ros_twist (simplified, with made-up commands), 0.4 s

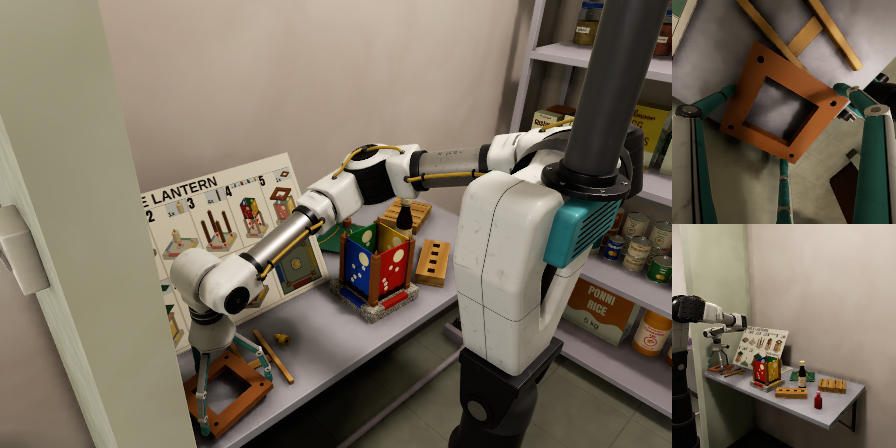R 438 243 36, 0 -4 -100, -99 -11 1, 162, tips 0 -86 200, 76 44 200, -76 44 200. Base. Camera -193 528 808, 63 -59 -50, -68 -74 1

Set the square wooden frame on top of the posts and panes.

twist: {linear: {x: 0.044, y: -0.095, z: 0.143}, angular: {x: 0.01, y: -0.03, z: -0.41}}
gripper: {position: 0.147}
thumb: {thumb_x: 0.000, thumb_y: 0.000, thumb_z: 0.000}
index: {index_x: -0.002, index_y: 0.002, index_z: 0.000}
middle: {middle_x: 0.003, middle_y: 0.002, middle_z: 0.000}
cmd_vel: {linear: {x: 0.000, y: 0.000}, angular: {z: 0.000}}
